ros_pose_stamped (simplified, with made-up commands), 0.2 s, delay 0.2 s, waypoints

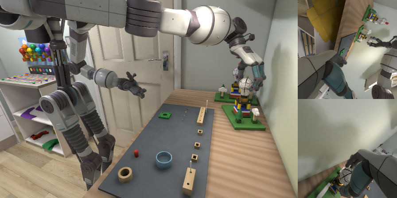R 870 51 173, 0 0 -100, 37 -93 0, 69, tips 21 13 153, 34 103 155, 9 103 155. L 319 128 146, 30 -72 63, -69 29 66, 119, tips 21 14 152, 30 -130 154, 6 -130 154. Base. Camera 632 -689 415, -26 88 -40, 96 25 -7
right_pose: {position: {x: 0.8702, y: 0.0505, z: 0.1730}, orientation: {x: 0.982, y: 0.188, z: 0.001, w: 0.001}}
right_gripper: {position: 0.0692}
right_thumb: {thumb_x: 0.0212, thumb_y: 0.0131, thumb_z: 0.1531}
right_index: {index_x: 0.0338, index_y: 0.1025, index_z: 0.1546}
right_middle: {middle_x: 0.0094, middle_y: 0.1028, middle_z: 0.1546}
left_pose: {position: {x: 0.3187, y: 0.1282, z: 0.1460}, orientation: {x: 0.431, y: -0.037, z: 0.411, w: 0.802}}
left_gripper: {position: 0.1190}
left_thumb: {thumb_x: 0.0215, thumb_y: 0.0137, thumb_z: 0.1519}
left_index: {index_x: 0.0299, index_y: -0.1296, index_z: 0.1536}
left_middle: {middle_x: 0.0058, middle_y: -0.1301, middle_z: 0.1545}
base: {forward: 0.0000, left: 0.0000, turn_left: 0.000}

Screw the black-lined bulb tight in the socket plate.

right_pose: {position: {x: 0.8703, y: 0.0494, z: 0.1724}, orientation: {x: 0.941, y: 0.339, z: 0.001, w: 0.000}}
right_gripper: {position: 0.0693}
right_thumb: {thumb_x: 0.0215, thumb_y: 0.0126, thumb_z: 0.1531}
right_index: {index_x: 0.0337, index_y: 0.1028, index_z: 0.1546}
right_middle: {middle_x: 0.0094, middle_y: 0.1024, middle_z: 0.1546}
left_pose: {position: {x: 0.3190, y: 0.1270, z: 0.1459}, orientation: {x: 0.432, y: -0.037, z: 0.411, w: 0.802}}
left_thumb: {thumb_x: 0.0215, thumb_y: 0.0135, thumb_z: 0.1519}
base: {forward: 0.0002, left: 0.0000, turn_left: 0.000}
